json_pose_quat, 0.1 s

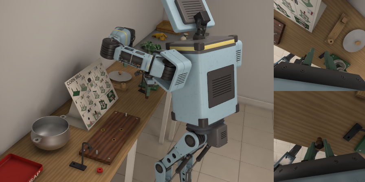R 317 105 71, -1 0 -100, 88 -48 0, 27. L 480 179 232, 0 0 -100, 76 -65 0, 34. Base. Camera -941 1368 1020, 65 -60 -47, -64 -76 10
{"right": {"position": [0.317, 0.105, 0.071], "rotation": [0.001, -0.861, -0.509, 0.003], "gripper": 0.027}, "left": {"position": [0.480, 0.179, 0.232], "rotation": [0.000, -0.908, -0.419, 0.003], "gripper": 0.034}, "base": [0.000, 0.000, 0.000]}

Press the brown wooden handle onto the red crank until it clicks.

{"right": {"position": [0.328, 0.081, 0.098], "rotation": [0.001, -0.868, -0.496, 0.003], "gripper": 0.000}, "left": {"position": [0.480, 0.178, 0.232]}}
